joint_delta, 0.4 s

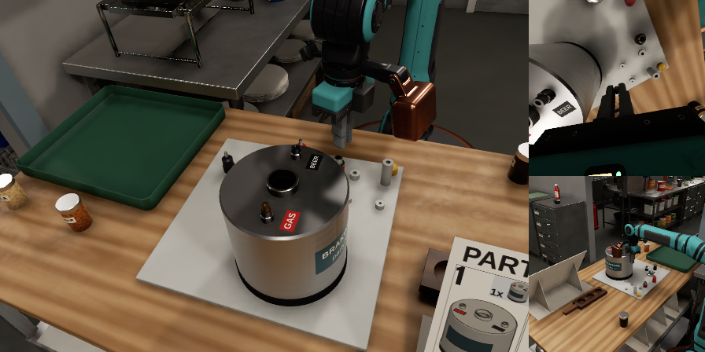R joints -5 -5 96 0 88 -78, 610 51 189, 1 0 -100, -99 11 -1, 8. Base. Camera 1112 296 652, -54 -47 -70, -57 82 -11

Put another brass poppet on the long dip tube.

R531573339498592362492
